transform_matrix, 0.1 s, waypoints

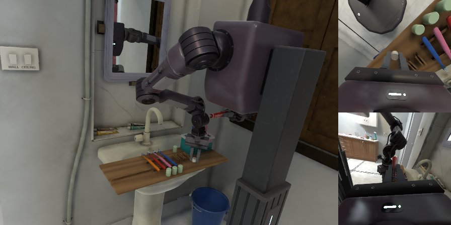R 304 -243 268, 3 100 0, 97 -3 26, 9. L 276 -52 61, 0 -2 -100, 77 63 -1, 21. Base. Camera -432 693 623, 75 -58 -31, -58 -81 11
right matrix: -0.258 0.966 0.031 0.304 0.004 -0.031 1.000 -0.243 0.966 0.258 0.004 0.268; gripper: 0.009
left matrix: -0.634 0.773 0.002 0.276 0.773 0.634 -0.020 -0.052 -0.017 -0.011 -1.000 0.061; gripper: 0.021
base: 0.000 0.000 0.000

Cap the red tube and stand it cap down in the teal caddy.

right matrix: -0.252 0.967 0.030 0.304 0.007 -0.029 1.000 -0.243 0.968 0.252 0.001 0.268; gripper: 0.008
left matrix: -0.853 0.521 -0.034 0.282 0.495 0.787 -0.368 -0.055 -0.165 -0.331 -0.929 0.118; gripper: 0.000
